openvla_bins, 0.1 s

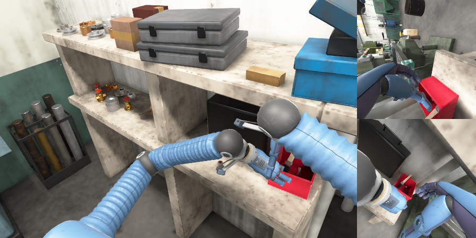R 296 125 700, 10 83 55, 71 -45 54, 116, tips 15 -27 139, 23 111 142, 6 111 142, -11 111 137. L 328 186 852, 54 26 80, -68 -44 59, 55, tips 14 -6 144, 23 -76 143, 6 -76 143, -9 -32 70. Camera 816, -10 -83 -55

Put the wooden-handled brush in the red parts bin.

128 128 128 128 128 128 255 128 128 128 128 128 128 128 128 128 128 128 128 128 128 128 128 128 128 121 128 128 128 128 128 128 128 128 128 128 128 128
